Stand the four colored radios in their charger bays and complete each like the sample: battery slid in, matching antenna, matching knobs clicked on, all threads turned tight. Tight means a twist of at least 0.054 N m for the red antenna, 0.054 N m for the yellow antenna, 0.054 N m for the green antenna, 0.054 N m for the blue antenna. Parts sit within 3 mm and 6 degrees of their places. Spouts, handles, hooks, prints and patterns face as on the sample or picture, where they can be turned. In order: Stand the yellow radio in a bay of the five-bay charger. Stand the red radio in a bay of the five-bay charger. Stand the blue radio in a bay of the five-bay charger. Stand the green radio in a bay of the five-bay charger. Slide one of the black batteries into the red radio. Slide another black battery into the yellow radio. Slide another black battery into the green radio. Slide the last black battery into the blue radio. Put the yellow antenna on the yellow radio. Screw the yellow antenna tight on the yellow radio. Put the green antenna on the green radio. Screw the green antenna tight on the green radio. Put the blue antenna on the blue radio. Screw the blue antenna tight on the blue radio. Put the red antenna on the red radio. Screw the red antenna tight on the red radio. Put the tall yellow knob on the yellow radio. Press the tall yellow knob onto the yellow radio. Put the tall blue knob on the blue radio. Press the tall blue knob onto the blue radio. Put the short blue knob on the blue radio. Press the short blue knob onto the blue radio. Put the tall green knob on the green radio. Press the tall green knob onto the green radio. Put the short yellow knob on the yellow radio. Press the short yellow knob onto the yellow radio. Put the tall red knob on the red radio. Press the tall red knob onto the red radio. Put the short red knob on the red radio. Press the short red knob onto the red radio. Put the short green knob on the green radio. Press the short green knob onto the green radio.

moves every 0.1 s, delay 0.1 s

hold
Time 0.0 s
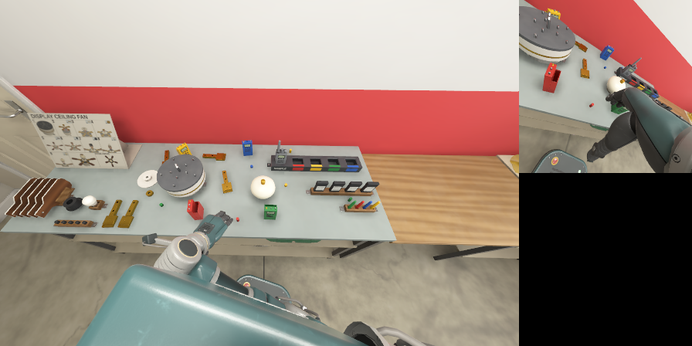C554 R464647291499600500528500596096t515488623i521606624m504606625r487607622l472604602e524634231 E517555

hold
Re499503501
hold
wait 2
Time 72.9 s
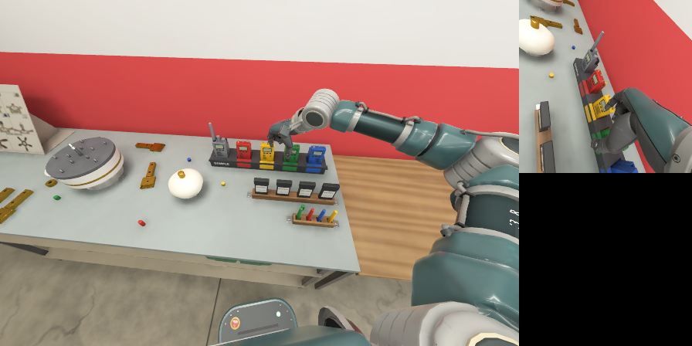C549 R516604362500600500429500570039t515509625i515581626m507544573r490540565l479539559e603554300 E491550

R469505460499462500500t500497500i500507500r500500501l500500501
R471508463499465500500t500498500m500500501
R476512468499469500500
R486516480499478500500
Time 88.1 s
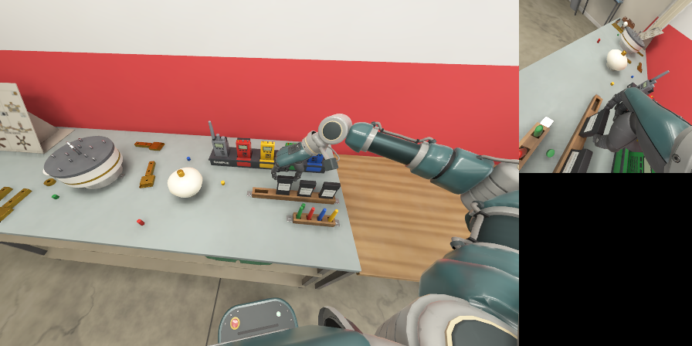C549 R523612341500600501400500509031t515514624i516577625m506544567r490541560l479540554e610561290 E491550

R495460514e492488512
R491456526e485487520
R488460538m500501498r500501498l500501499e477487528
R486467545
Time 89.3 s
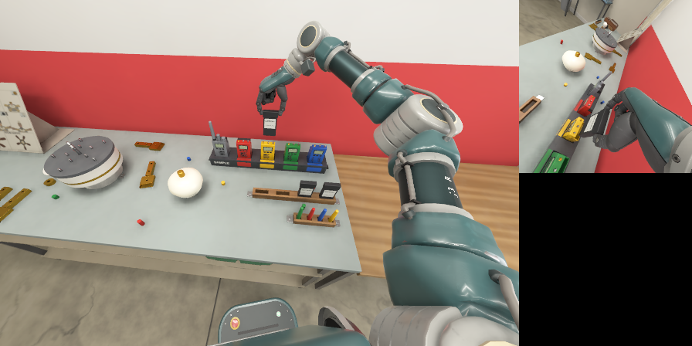C549 R510581388500600500400500509032t515514624i516577625m507545563r490542556l478541552e574549319 E491550

R500512499e500506500
hold
hold
hold
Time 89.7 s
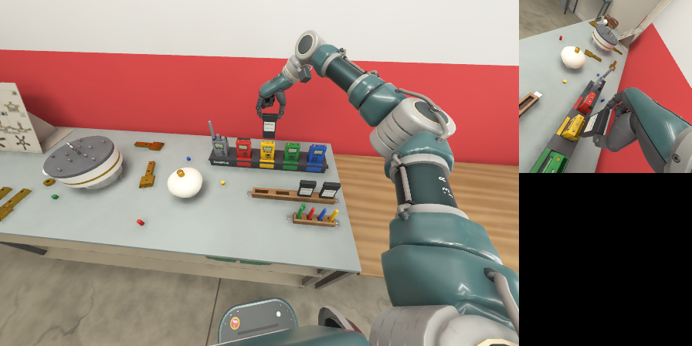C549 R510585389500600501400500509032t515514624i516577625m507545563r490542556l478541552e573550319 E491550

R499499499
hold
hold
hold
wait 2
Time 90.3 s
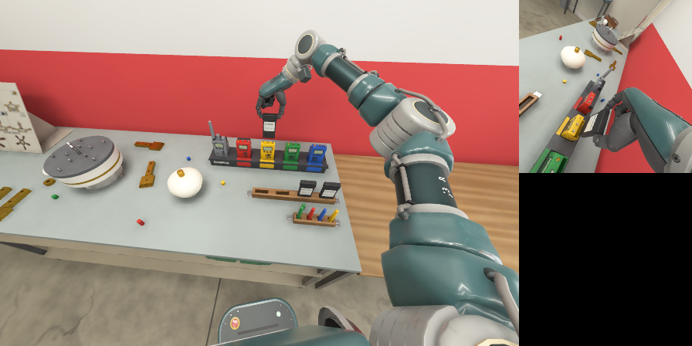C549 R510585389500600501400500509032t515514624i516577625m507545563r490542556l478541552e573550319 E491550

R499499498
hold
hold
R499499498
hold
hold
Rt503523496r499501500l500501499
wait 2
R498503499
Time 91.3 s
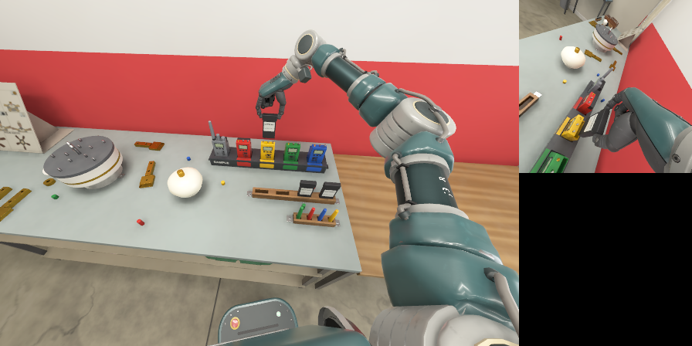C549 R510585389500600501400500509032t516514624i516577625m507545563r490543556l478542551e573550319 E491550

R498508499500501500500
R498512499
R499514498
R499512496
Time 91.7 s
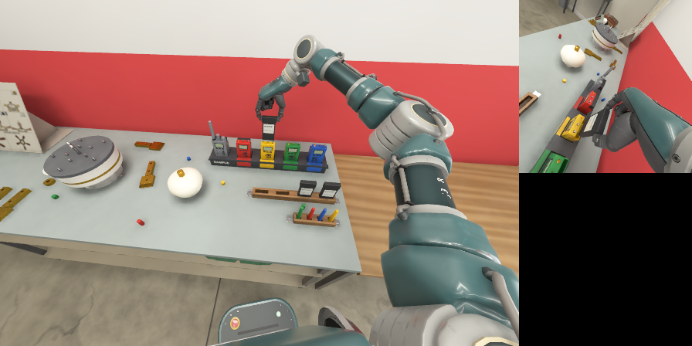C549 R509588389500600501401500510032t516514624i516577625m507545563r490543556l478542551e573552319 E491550

R499509495
R499508495
R499510497
R499511499
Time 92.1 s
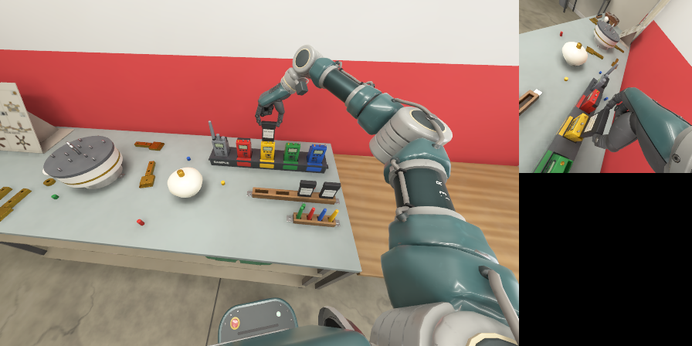C549 R509593388500600501401500510032t516514624i516577625m507545563r490543556l478542551e575555319 E491550

R499510499
hold
hold
R499499499
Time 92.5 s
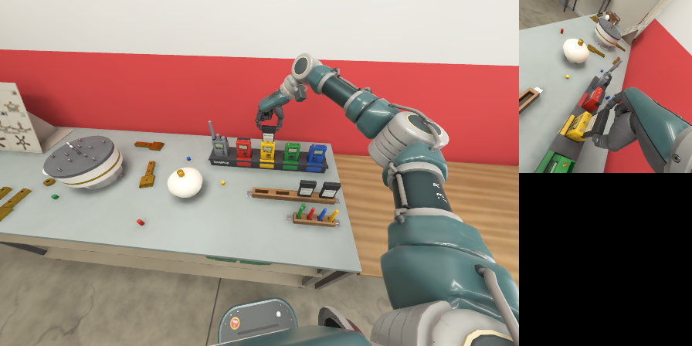C549 R509597388500600501401500510032t516514624i516577625m507545563r490543556l478542551e575557318 E491550

hold
hold
R499508498
R499517498
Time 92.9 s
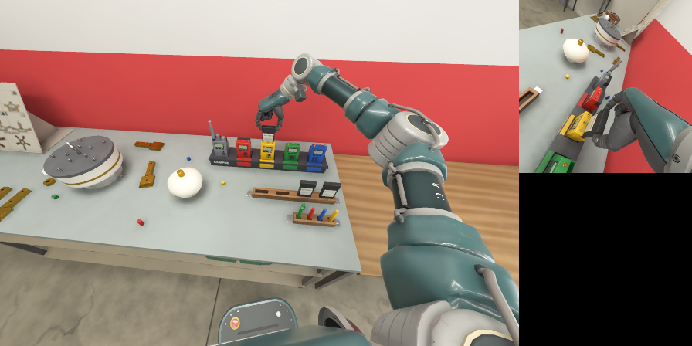C549 R509597388500600501401500510032t516514624i516577625m507545563r490543556l478542551e575557319 E491550

R499522499
R499523499e498507501
R499523499e498508500
R500522499
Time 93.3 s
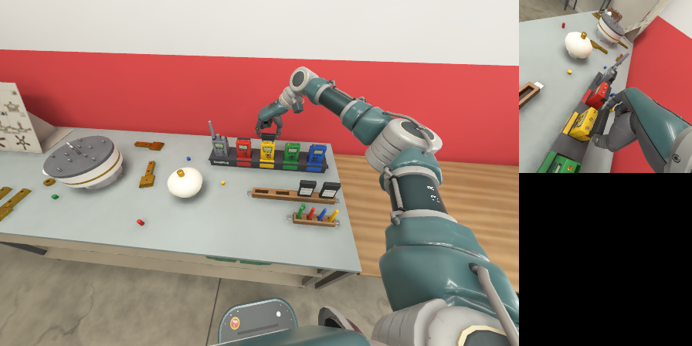C549 R509607388500600501401500510032t516514624i516577625m507545563r490543556l478542551e575560318 E491550

R499519499
R499514499
hold
R499501498
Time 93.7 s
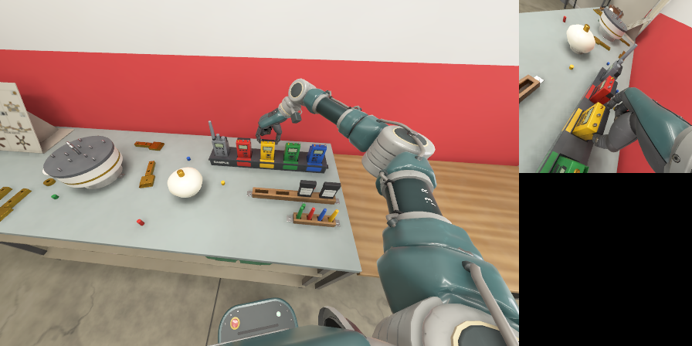C549 R509614389500600501401500510032t516514624i516577625m507545563r490543556l478542551e574564318 E491550

hold
hold
R499499499
hold
hold
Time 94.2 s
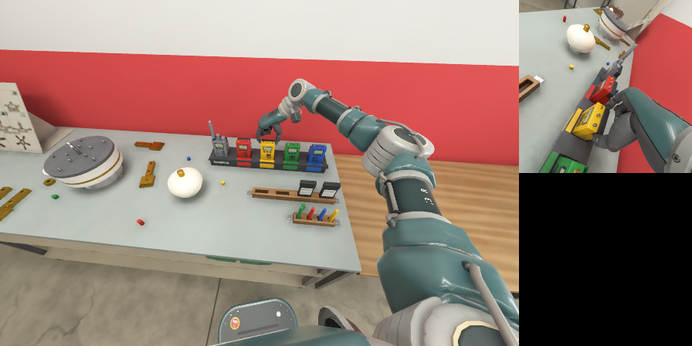C549 R509614389500600501401500510032t516514624i516577625m507545563r490543556l478542551e574564318 E491550

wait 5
R499500498t501516498i501484497
R500501498t500505500i500495500
R500502498t500499500i500501500
R500499498t500499500i500501500
R499488499t500498500i500502500
R500475497t500498500i500502500
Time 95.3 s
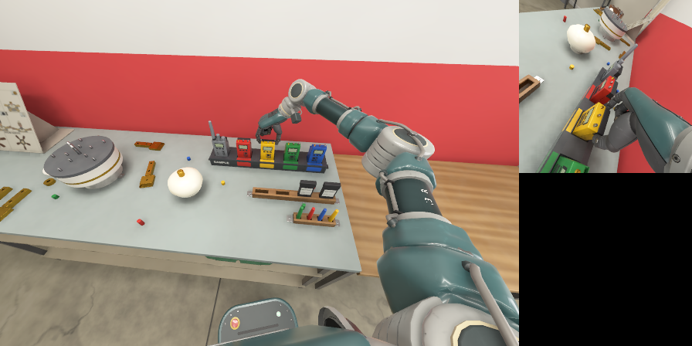C549 R509614389500600501401500510035t516512625i515579626m507545563r490543556l478542551e574564318 E491550

R506466488t500494500i500506500m500499502r500499502l500499501
R515467476i500507500m500499506r500497503l500499502
R525479462m500498507r500498506l501498505e543491477
R532495451m500499507r500500504l501499503
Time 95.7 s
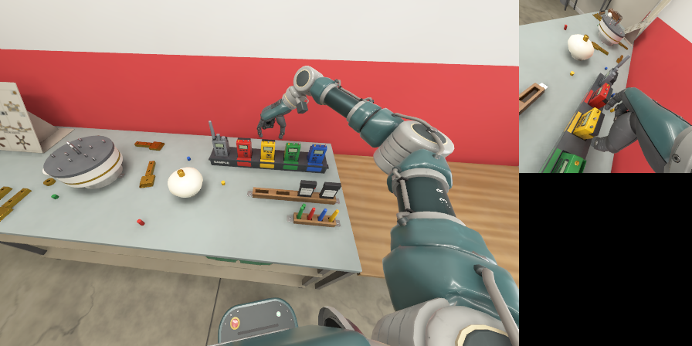C549 R512602384500600501401500510042t515507625i515585626m507544565r490541558l478541552e581560315 E491550

R536504445499500500500m500500505r500500503l501499505
R536506444r500500502l501499504
R535507444499499500500m500501502r500500502
R535507445r500500502e540495451
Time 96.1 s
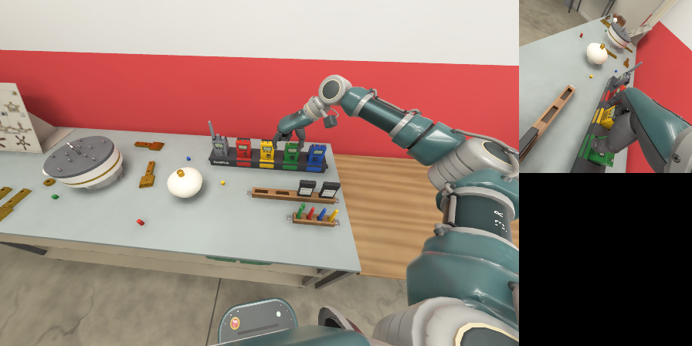C549 R527602363500600501401500510044t516506625i515587626m507543573r490541563l479540558e602559300 E491550

R532508449r500500502l500500501
R527511457
R516516474r500500501
R506519489
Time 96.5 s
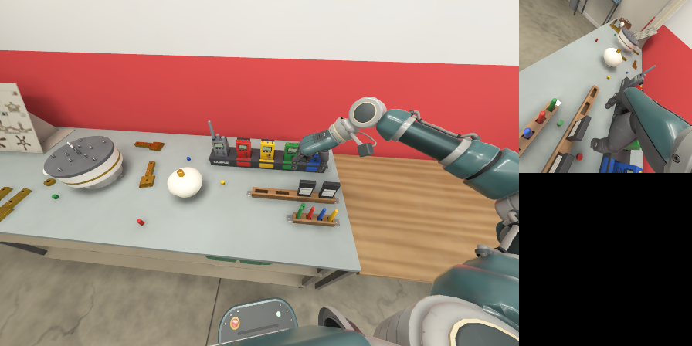C549 R541605342500600501400500510045t516506625i515587626m506544574r490541565l479539559e617558280 E491550

R500514498
hold
hold
hold
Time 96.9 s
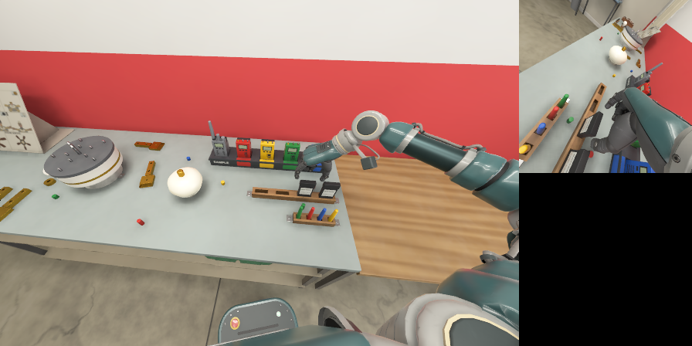C549 R542611340500600500400500509045t516506625i515587626m506544574r490540565l479539559e618558277 E491550

hold
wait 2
R499508499500499500500
R499516498
R500517498
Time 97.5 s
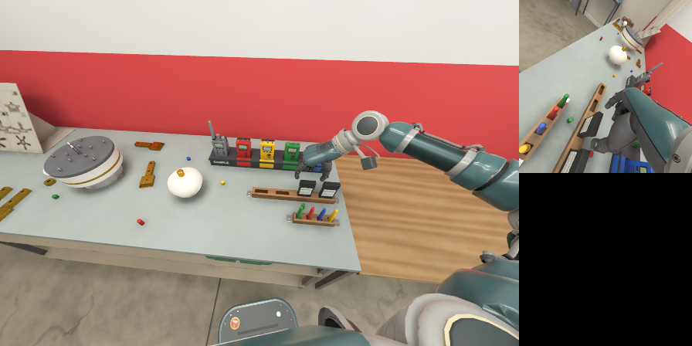C549 R542612340500600500400500509045t516506625i515587626m506544574r490540565l479539559e618559278 E491550

R500513498
R499507499
hold
hold
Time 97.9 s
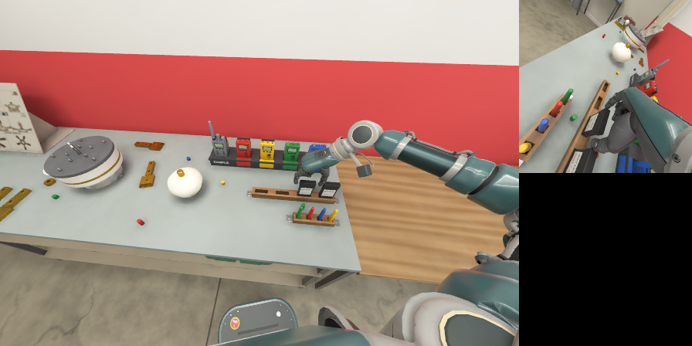C549 R543618340500600500400500509045t516506625i515587626m506544574r490540565l479539559e618560278 E491550

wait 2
R499500499500499499500t500504500i500496500
hold
R499499499i500496500
Rt500503500i500496500
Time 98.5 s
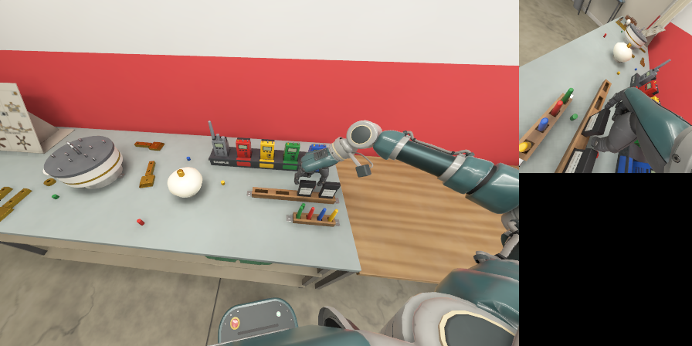C549 R543618340500600500400500508040t516509625i515584626m506544574r490540565l479539559e618560278 E491550

Rt500503500i500495500
Rt500503500i500495500
Rt500504500i500495500
Ri499500500
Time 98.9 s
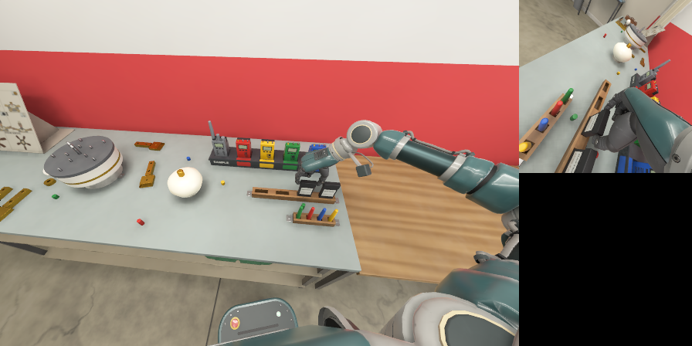C549 R543618340500600500400500508034t516512625i515579626m506544574r490540565l479539559e618560278 E491550

Ri500496500
Rt500510499i501487498m500500498r500500498l500500498
Rt501518497i503479496m500500497r500500497l501500497
Rt501521496i503478495m500500497
